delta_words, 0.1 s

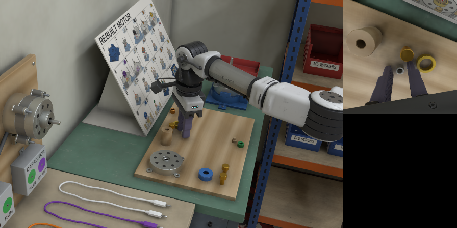R 91 709 1069, 0 100 0, -31 0 95, 25. Camera 737, 4 53 85, 100 -8 0

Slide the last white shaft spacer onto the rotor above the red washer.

R right 0 tipaway 0 close 16
